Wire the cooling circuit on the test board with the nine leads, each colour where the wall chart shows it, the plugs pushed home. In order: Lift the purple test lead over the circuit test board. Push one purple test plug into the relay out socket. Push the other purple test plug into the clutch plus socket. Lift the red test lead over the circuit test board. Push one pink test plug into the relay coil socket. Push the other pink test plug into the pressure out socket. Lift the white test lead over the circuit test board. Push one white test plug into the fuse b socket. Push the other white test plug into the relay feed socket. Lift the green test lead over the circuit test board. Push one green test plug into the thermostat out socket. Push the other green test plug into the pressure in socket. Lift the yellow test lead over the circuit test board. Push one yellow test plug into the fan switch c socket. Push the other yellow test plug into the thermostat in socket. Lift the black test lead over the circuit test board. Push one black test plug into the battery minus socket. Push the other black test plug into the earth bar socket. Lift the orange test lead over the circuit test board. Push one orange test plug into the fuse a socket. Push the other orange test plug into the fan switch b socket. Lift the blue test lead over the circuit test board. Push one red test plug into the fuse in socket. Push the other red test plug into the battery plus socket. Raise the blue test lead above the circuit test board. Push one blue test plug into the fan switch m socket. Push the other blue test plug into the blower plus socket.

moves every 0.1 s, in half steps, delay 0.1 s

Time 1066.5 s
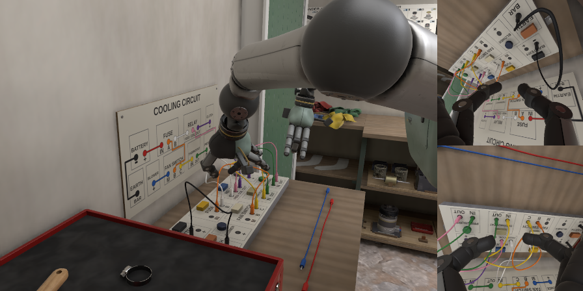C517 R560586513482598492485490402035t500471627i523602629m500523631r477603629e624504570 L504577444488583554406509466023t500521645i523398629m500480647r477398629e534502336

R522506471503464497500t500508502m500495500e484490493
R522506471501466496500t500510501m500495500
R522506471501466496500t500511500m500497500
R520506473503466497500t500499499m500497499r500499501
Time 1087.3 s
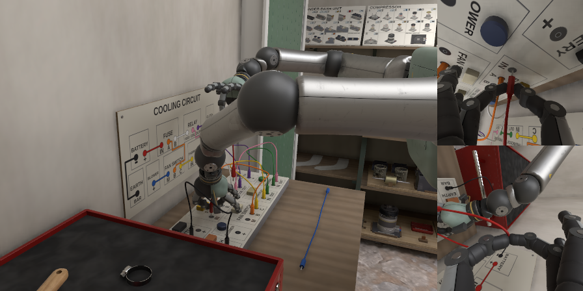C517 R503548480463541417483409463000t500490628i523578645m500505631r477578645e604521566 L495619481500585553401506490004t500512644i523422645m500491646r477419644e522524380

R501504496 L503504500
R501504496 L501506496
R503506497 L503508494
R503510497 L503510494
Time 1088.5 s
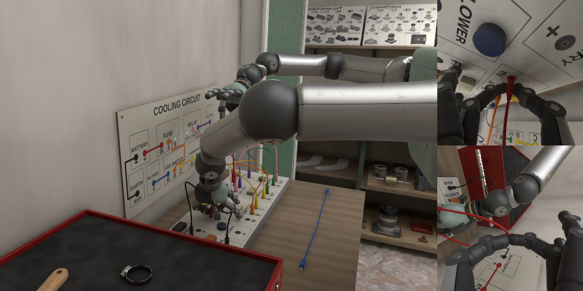C517 R503552480463541417483409463000t500490628i523578645m500505631r477578645e604523566 L495623482500584554401506490003t500511643i523422645m500490645r477419644e522527381

L503508491
L503500494
L503496494
L503492494
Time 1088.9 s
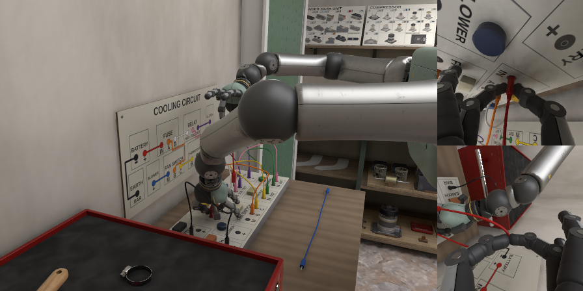C517 R502552480463541417483409463000t500490628i523578645m500505631r477578645e604523566 L495623482500584554401506490003t500512643i523422645m500490646r477419644e522527381

L501494496
L501498496
hold
hold
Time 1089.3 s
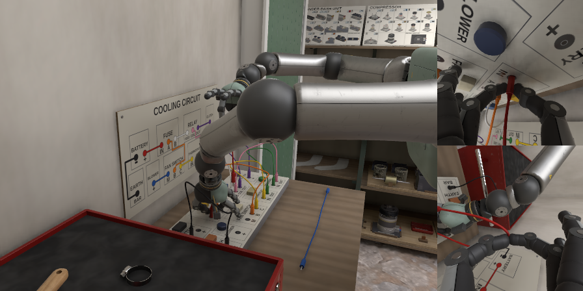C517 R502552480463541417483409463000t500490628i523578645m500505631r477578645e604523566 L495623482500584553401506490003t500512643i523422645m500491646r477419644e522527381

hold
Lt500488495m500519491
Lt500501500m500501500
Lm500499500
hold
Lt500500499m500500499
Lt500501499m500500499
Lt500505500i500498499m500496500r500499499
Lt500509501i500487493m500492500r500489493
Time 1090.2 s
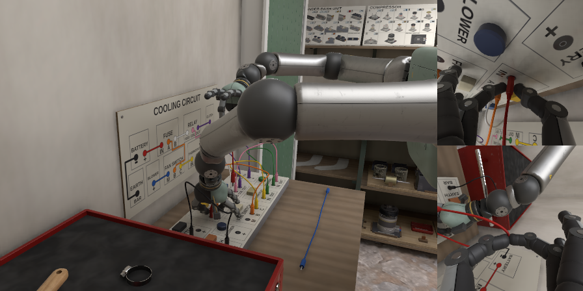C517 R502552480463541417483409463000t500490628i523578645m500505631r477578645e604523566 L495623481500585553401506490009t500514644i523422645m500488646r477419644e522527381

Lt500507501i500484491r500487492
Lt500504501i500485490r500487491
Li500488491r500488491
Li500491493r500491493
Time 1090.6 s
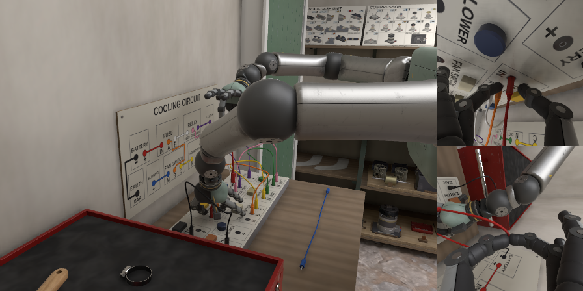C517 R502552480463541417483409463000t500490628i523578645m500505631r477578645e604523566 L495623481500585553401506490023t500521644i523408637m500480646r477407637e522527381

Li500493495r500494495
L501498496
R503498500 L504492481
R502498504 L506482459500498500500r500497497
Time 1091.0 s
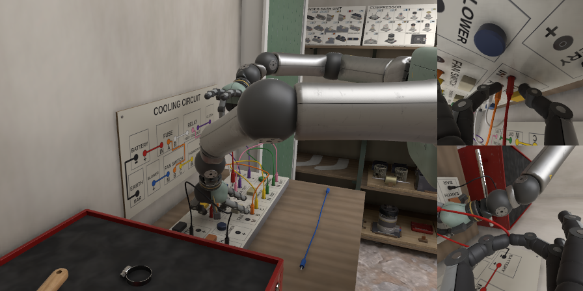C517 R502552480463541417483409463000t500490628i523578645m500505631r477578645e604523566 L495623481500585553401506490024t500522645i523398630m500480646r477399631e522527380

R502498504 L521472443501490499500
L546466436501480499500e505478425
L566462441501472499500e509474423
R501498499 L576460448501466499500e511478436
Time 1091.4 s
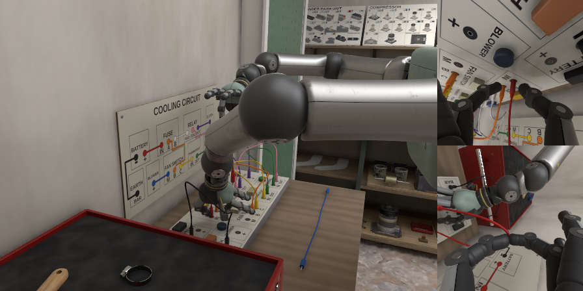C517 R502552481463541417483409463000t500490628i523578645m500505631r477578645e605523567 L500618471496584554402507482024t500522645i523398629m500480646r477400631e522523367

L568460463501468499500r500497497e509484459
L550456484503474497500e505478483
L527464503500482497500
L503468520
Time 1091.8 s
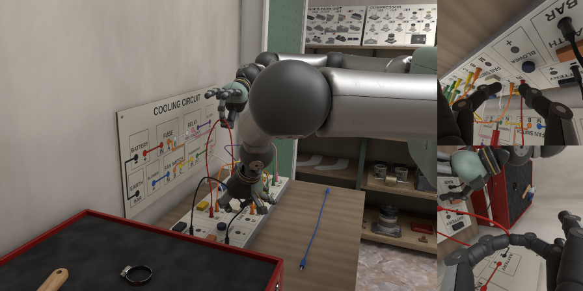C517 R502552481463541417483409463000t500490628i523578645m500505631r477578645e604523566 L514609463484583553409508460024t500522645i523398629m500480646r477399631e524518357

L495478523
hold
L500496500
hold
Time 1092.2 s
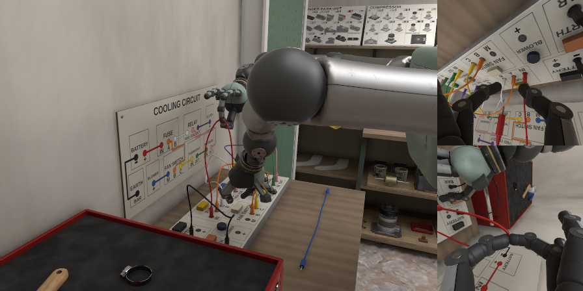C517 R502552481463541417483409463000t500490628i523578645m500505631r477578645e604523566 L514604466483584552410508457024t500522645i523398629m500480646r477400631e523515360

hold
hold
hold
hold
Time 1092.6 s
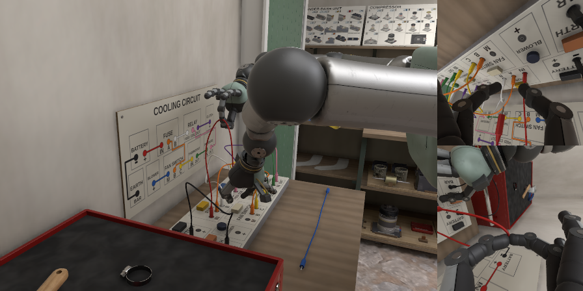C517 R502552481463541417483409463000t500490628i523578645m500505631r477578645e604523566 L514604466483584552410508457024t500522645i523398629m500480646r477400631e523515360

hold
hold
hold
L502476510500494500500
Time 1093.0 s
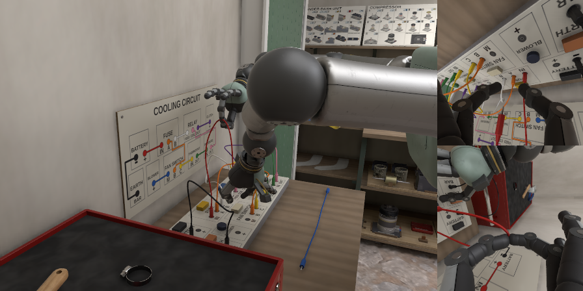C517 R502552481463541417483409463000t500490628i523578645m500505631r477578645e604523566 L514604466483584552410509457024t500522645i523398629m500480646r477400631e523515360

L502454521500488500500
L501444531501486501500
L495450534500488500500
L491462533500492500500
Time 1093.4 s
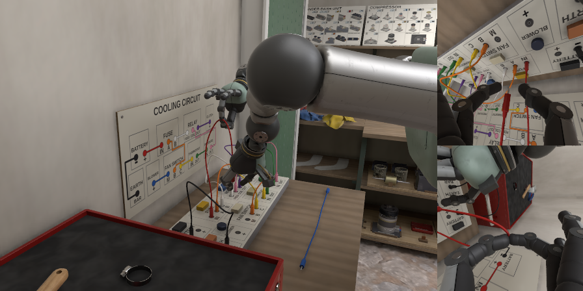C517 R502552481463541417483409463000t500490628i523578645m500505631r477578645e604523566 L514595471478583551414508450024t500522645i523398629m500480646r477400631e523511364

L488478527
L491490516
L497496503
Le501494501
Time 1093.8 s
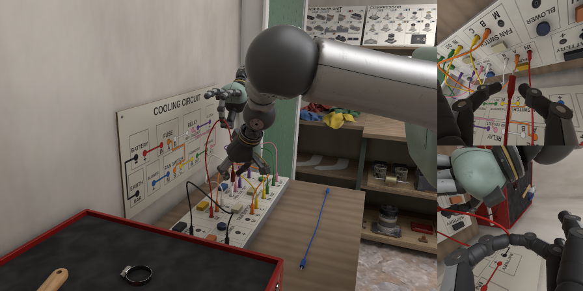C517 R502552481463541417483409463000t500490628i523578645m500505631r477578645e604523566 L511591477477584550415509447024t500522645i523398629m500480646r477400631e523508370

hold
hold
hold
hold
Rt500507496 L500498497t500497500m500502500r500498498
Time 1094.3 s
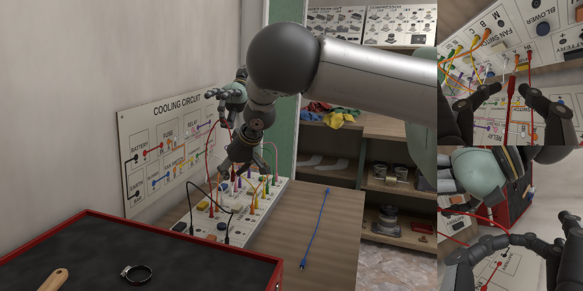C517 R502552481463541417483409463000t500490628i523578645m500505631r477578645e604523566 L511591476477583550415509448024t500522645i523398629m500480646r477400631e524507370

L498498496t500496500m500504500
Lt500495500
L501500496t500496500m500504500
Lt500496500m500504500
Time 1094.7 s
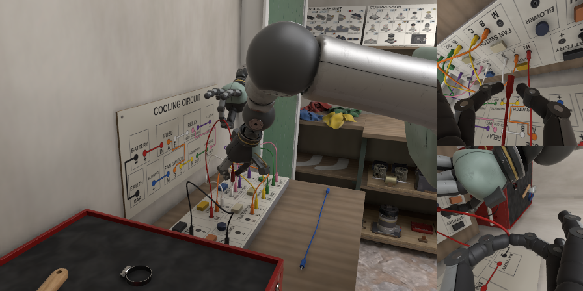C517 R502552481463541417483409463000t500490628i523578645m500505631r477578645e604523566 L511591476477583550415509448017t500518645i523398629m500483646r477400632e524507370

Lt500496500m500504500
L501500499t500496500m500504500
R498500496 L500502497500502500500t500496500m500504500
R487512488 L486510489500510500500t500496500m500504500
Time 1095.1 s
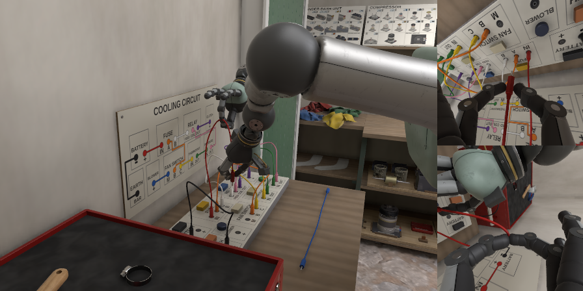C517 R502552481463541417483409463000t500490628i523578645m500505631r477578645e604523566 L511592476477584550415509448009t500514645i523398629m500487646r477400632e524507370

R471526478 L468518478500520500500t500496498m500506497
R459536470 L454526470501528501500t500487494i500503502m500521490r500500499
R452540466500502500500m500487492 L448530465501532501500t500479488i500506505m500532480r500503502
R452538466 L449532466501532501500t500477487i500506505m500535478r500505504
